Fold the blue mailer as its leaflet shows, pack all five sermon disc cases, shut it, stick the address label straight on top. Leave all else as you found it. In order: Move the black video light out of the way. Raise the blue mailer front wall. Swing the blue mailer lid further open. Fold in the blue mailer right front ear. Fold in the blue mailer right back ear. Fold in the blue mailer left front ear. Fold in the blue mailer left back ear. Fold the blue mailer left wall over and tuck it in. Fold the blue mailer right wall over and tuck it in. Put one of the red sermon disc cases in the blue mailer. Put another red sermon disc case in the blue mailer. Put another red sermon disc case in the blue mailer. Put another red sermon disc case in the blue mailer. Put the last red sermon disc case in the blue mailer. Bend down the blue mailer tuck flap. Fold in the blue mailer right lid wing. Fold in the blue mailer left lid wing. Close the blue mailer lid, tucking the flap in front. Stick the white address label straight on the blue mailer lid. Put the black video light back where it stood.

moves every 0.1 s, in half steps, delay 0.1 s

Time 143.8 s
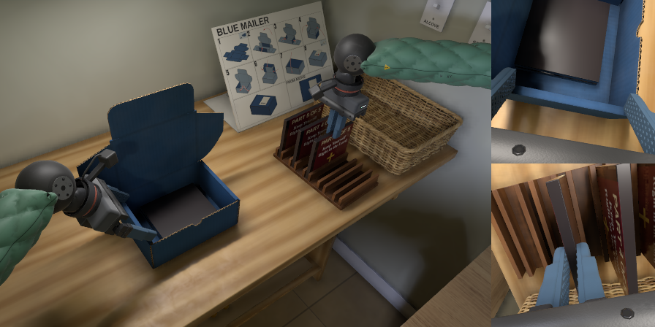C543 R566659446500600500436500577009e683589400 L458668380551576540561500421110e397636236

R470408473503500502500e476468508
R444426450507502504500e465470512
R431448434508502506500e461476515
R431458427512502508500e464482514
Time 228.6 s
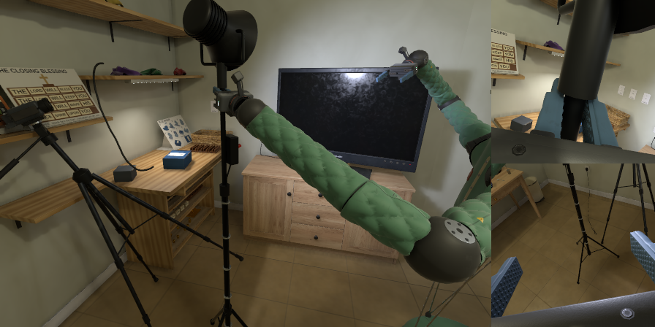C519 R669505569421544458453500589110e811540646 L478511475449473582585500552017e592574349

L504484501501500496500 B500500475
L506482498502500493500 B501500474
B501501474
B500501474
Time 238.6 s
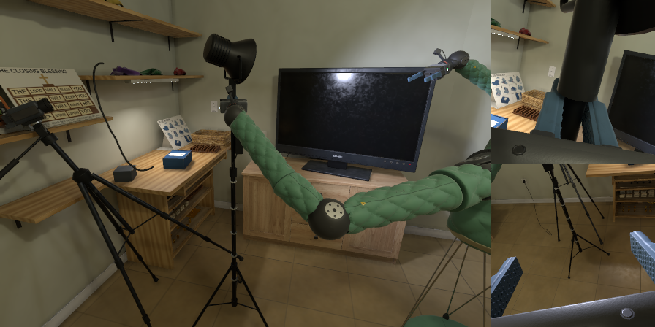C519 R717505595410544493492500600110e878540609 L488523550490474596599500511017e563595409

L613506568497504511500
L623508577497504511500
L630512586496504512500
L627516584496504512500
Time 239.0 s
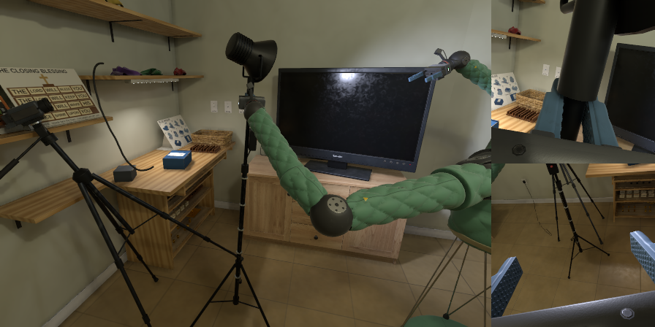C519 R718505595410544493492500600110e878539609 L508521563491476597599507511018e562591408

L618518577497504509500e491482530
L612520572497502509500e492490532
L606522566497502509500e491488537
L595522559496502508500e492498539
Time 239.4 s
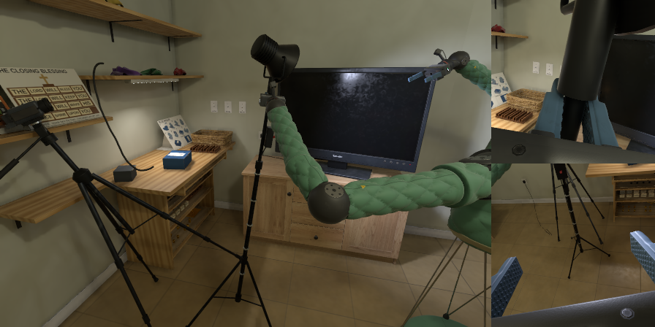C519 R717505595410544493492500600110e878539610 L532522579493479597598514510018e561584412

L590522555498502507500e492524551
L598524560497502509500e492548570
L611528567497502509500
L626532574497500511500
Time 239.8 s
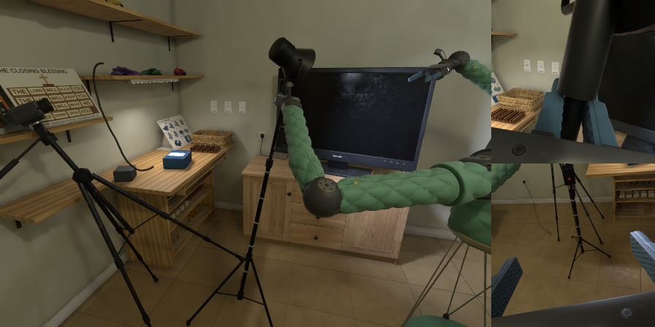C519 R717505595410544493492500600110e878539610 L551524592495482598598520509018e559586422

L625534572497498511500e504580613
L626540574496500512500e507568611
L626546574496502512500e513558608
L625552572494502513500e518554604
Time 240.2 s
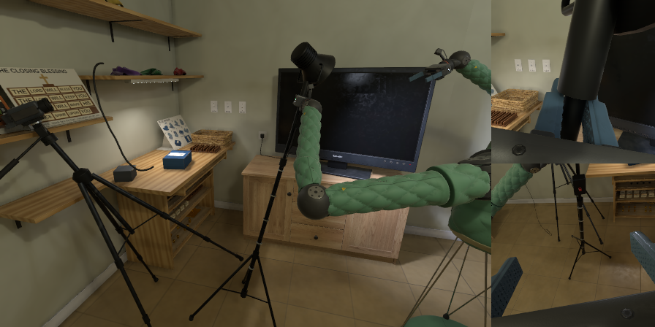C519 R718505594410544493492500600110e877539610 L577528605495484598596527510018e560600443

L625558572492502513500e523550606
L620564570492502513500e525546599
L622570569492502513500e529542600
L618576568491500511500e532542597
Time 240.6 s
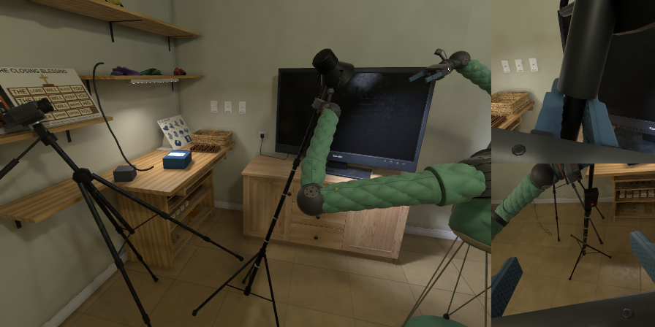C519 R718505595410544493492500600110e877539610 L604534618497486599593535508018e564609466

L612580566491500511500e541544598
L612586566490500514500e547546598
L611588567490500514500e550544595
L610590565490500514500e553542590
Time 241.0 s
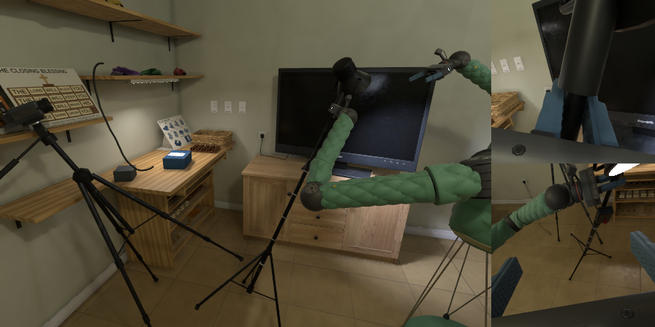C519 R718505595410544493492500600110e877538610 L631544631498489599590543506017e572616487

L607600561487500517500e558542586
L607594561487498517500e562542585
L604594558490498516500e564540578
L603598556492498515500e566540573
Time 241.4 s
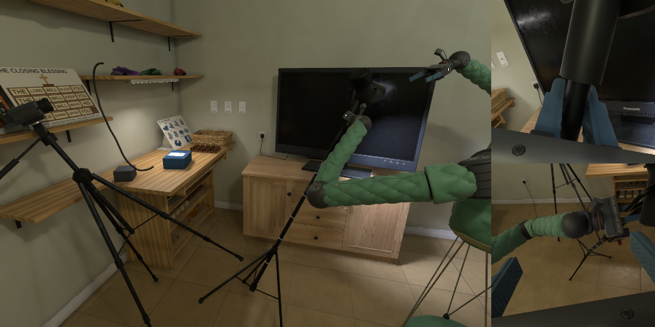C519 R718505595410544493492500600110e877538610 L656559643499496600586550503017e584624506

L605598556490500516500e566542566
L600600553490500516500e569540561
L595598551492500515500e569538555
L595606551492500515500e570536551
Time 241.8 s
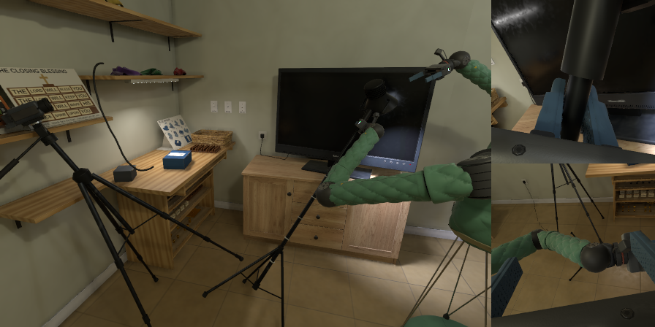C519 R718505595410544493492500600110e877538610 L679573655499499600582557502018e599631522

L592610549490500516500e570536546
L590612548491500518500e571534544
L587612545493500517500e571536537
L584616544492500515500e573532535
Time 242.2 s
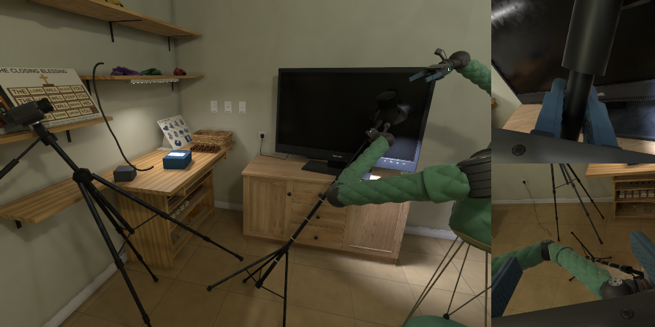C519 R718505595410544493492500600110e876538610 L702591666499503600577564499018e615638534

L581616541492500515500e574530532
L571624537491500518500e569532523
L558636529491500518500e559536514
L543644515491500518500e547538501
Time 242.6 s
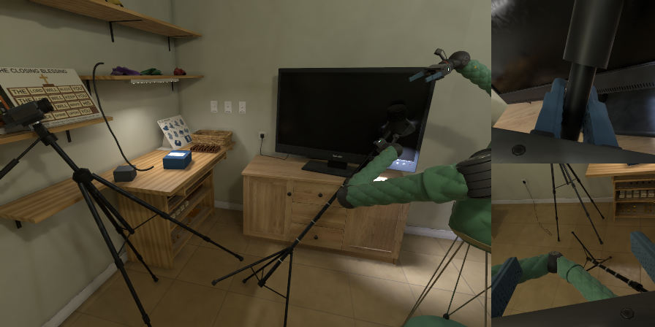C519 R718505595410544493492500600110e876537610 L722612676498507600571570497018e632644541

L533642504491500518500e538538494
L518640496490500516500e529538486
L513648494489500516500e526540483
L506640494490500516500e524536484
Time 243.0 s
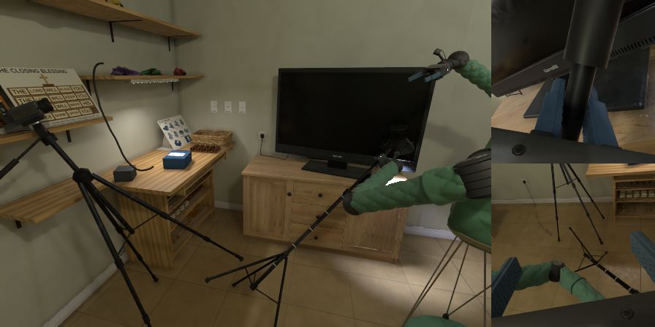C519 R717505595410544493492500600110e876537610 L728641680496511599563577493017e639652540

L503632495490500514500e525532485
L498612494492500513500e523526488
L497596491493500511500e520522491
L496578489494500508500e517518494
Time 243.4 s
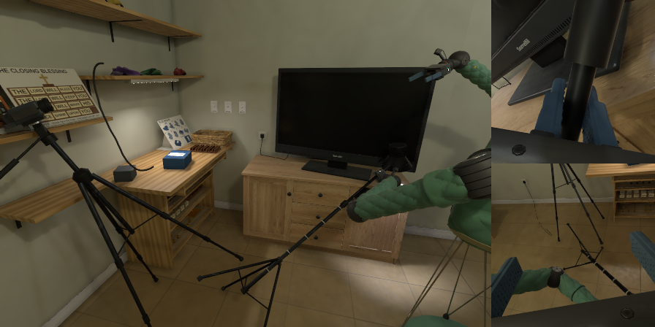C519 R718505595410544493492500600110e877538610 L730668681495516599556582490017e644660536

L497562491494500508500e516514497
L497546491e515508499
L497530492495500504500e513504502
L497514492e509500503
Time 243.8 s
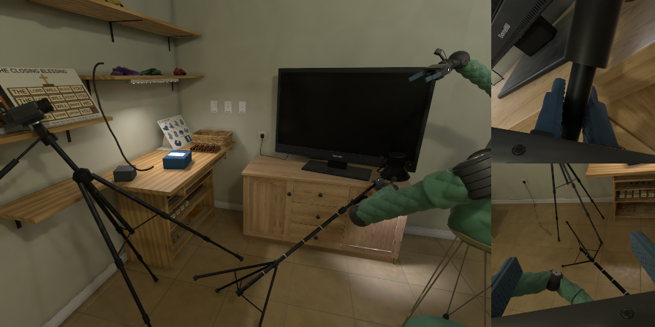C519 R718505595410544493492500600110e877538610 L730683680495517598552585488017e646664534

Le508498506
L496500493499500503500
L496498493
hold
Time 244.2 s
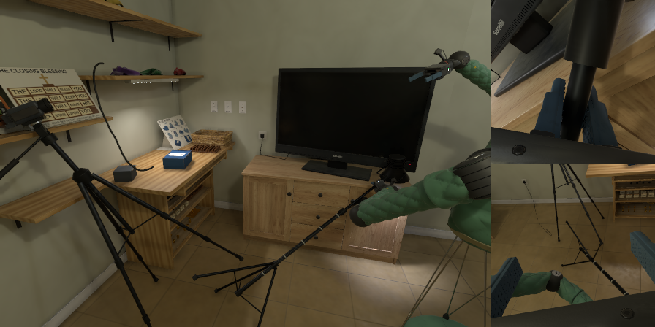C519 R718505595410544493492500600110e877538610 L730685680495518598551585487017e647664534

L500498494
L500502494
L503504495
L503506495499500503500
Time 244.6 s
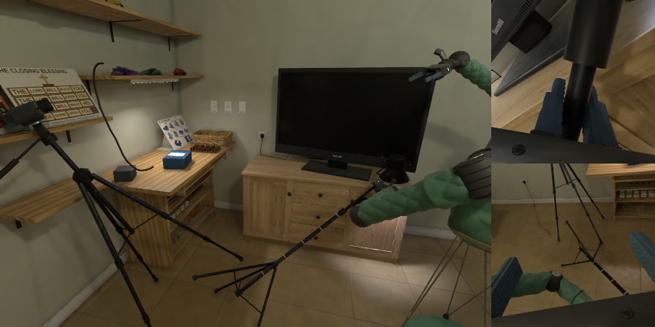C519 R718505595410544493492500600110e877538610 L730686680494519598551585487017e647664534

L504506494
L503506495
L503506495499500503500
L503506495
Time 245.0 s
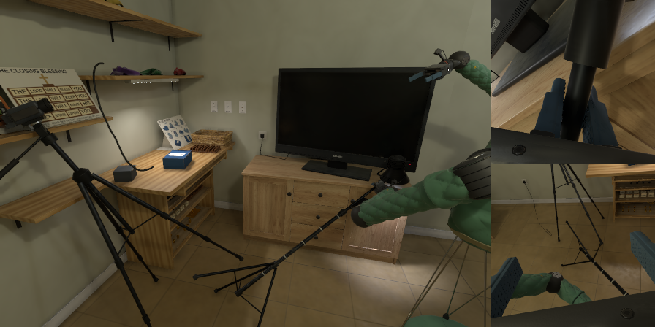C519 R718505595410544493492500600110e877538610 L731687681494519598551585487017e649665534

L504506494
L503506495497500503500
L503506495
L503506495
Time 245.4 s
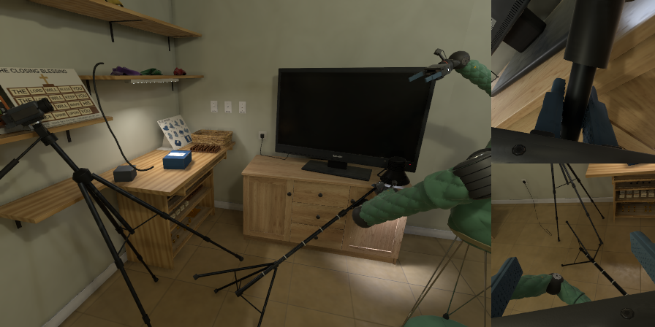C519 R718505595410544493492500600110e877538610 L732690681494519598550586487017e650665534

L503506495
L503504495
L503504495499502503500e509496509
L503506495e510496511
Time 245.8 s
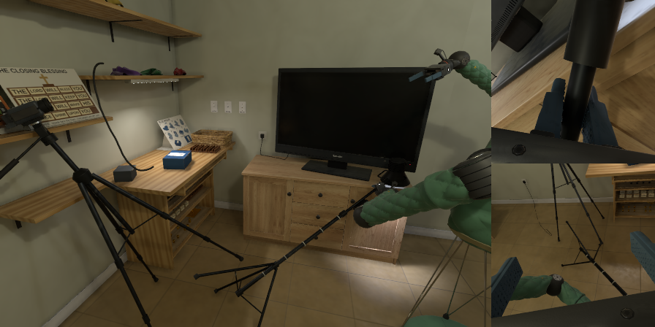C519 R718505595410544493492500600110e877538610 L733692682494519598550586486017e652666534

L503506495e511498509
L503504495499500503500e513500506
L503502495499500503500e513498508
L504502494e513498508
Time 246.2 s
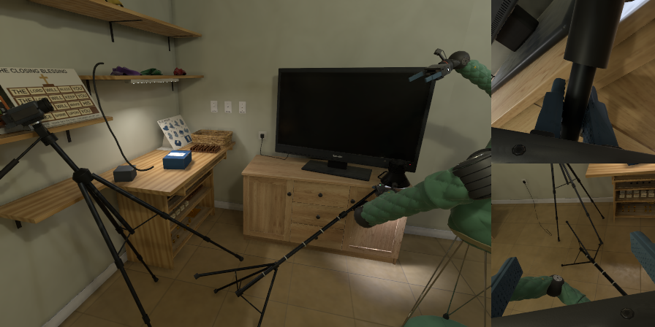C519 R718505595410544493492500600110e877538610 L734694682494520598549586486017e653666535

L504504494e515500508
L505504496499500503500e517500507
L505504496e517500507
L504504494499500503500e515498508
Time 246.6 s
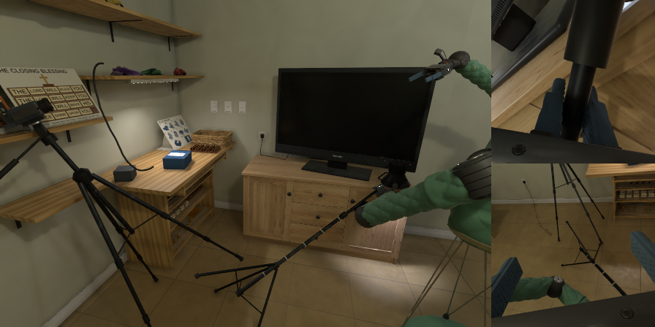C519 R718505595410544493492500600110e877538610 L735696683494520598548586485017e655666535

L504504494e515498508
L504504494e515500508
L504504494499500503500e515500508
L505504496
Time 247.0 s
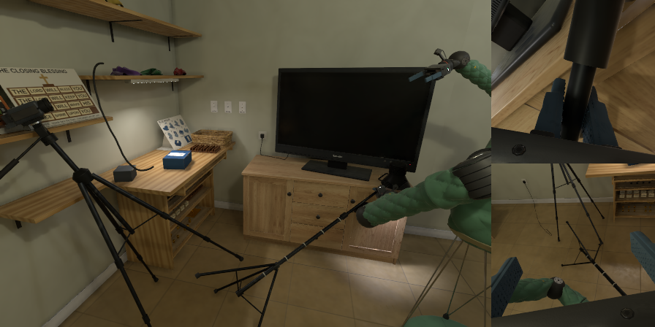C519 R718505595410544493492500600110e877538610 L736698683493520598548587485017e656666536

L504504494499502503500
L504504494
L505508496
L498488494
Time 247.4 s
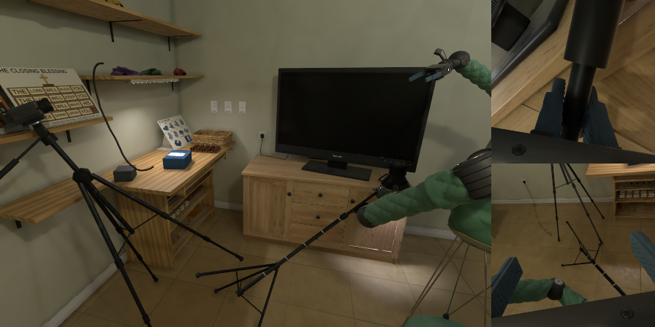C519 R718505595410544493492500600110e877538610 L736699683493520598548587485017e657666536

hold
L498490494501500502500
hold
hold
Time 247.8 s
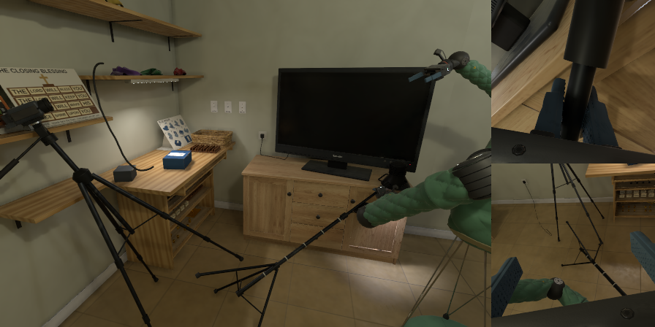C519 R718505596410544493492500600110e877538610 L736699684494521598548587485017e657667536

hold
L499496492499500503500
L499500492
L500500494
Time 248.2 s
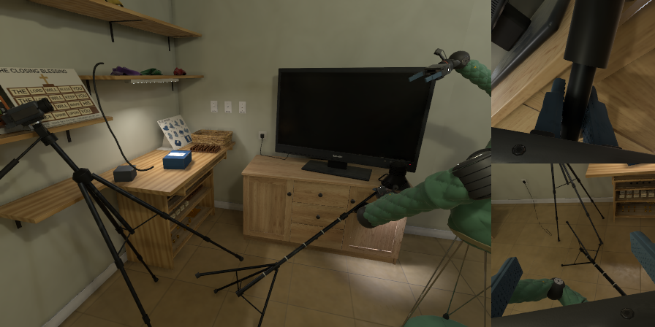C519 R718505595410544493492500600110e877538610 L736698683493520598548587485017e657667536

hold
hold
L498500494
L498510494499502503510
L498510494499502503504
